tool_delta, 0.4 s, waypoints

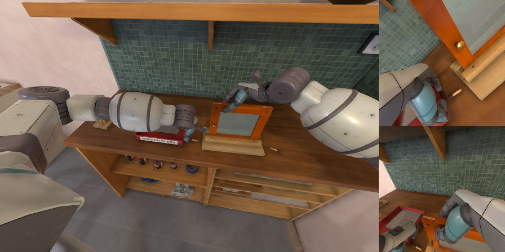R 170 366 521, -57 82 8, 13 -1 99, 28, tips 22 34 153, 30 81 155, 6 83 154. L -5 560 521, -15 99 4, -24 0 -97, 14, tips 24 -34 133, 26 -82 135, 9 -54 93. Base. Head 22 43. Camera 606, 0 69 73, 100 0 0

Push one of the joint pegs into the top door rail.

R500500500500500500484t499507500i500489500m500492500 L512497535499500496501t500500500i500500500m500500500 B500500500
